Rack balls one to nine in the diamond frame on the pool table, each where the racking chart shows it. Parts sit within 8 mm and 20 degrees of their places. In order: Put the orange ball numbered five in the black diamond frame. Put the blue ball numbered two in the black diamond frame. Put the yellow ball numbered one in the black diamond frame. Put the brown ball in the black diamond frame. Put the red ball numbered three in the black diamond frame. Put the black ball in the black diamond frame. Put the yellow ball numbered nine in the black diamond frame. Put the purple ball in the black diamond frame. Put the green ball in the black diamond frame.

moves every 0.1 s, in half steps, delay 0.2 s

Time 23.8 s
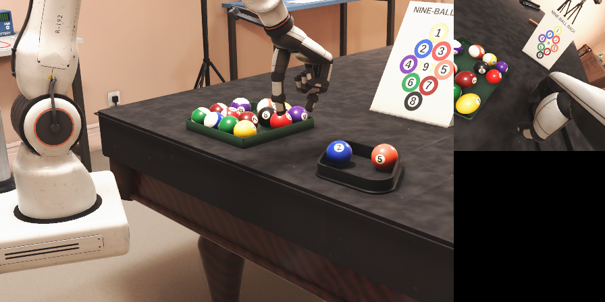C519 R534605636492599494582510556040t521524677i522608678m509562605r486558592l470556582e430501572

R426504573498514509500
R429510568496514509500
R445518553497510507500
R462522536499508506500
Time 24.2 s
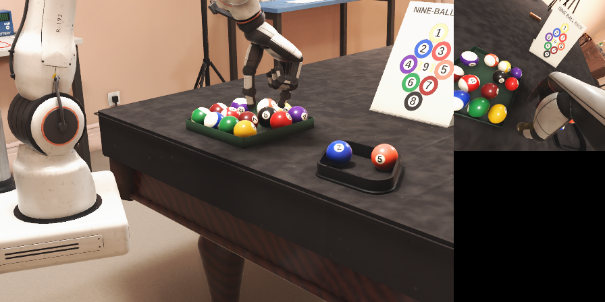C519 R518605651486599492587516547040t521524677i522608678m509562605r486557594l469555585e426501574

R481518516
R494510503
hold
hold
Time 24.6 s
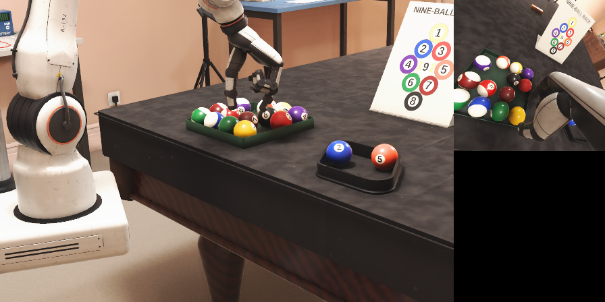C519 R509610660482598491589520540040t521524677i522608678m509562605r486557594l469555585e427502578

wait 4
R499498496
hold
hold
R500498498
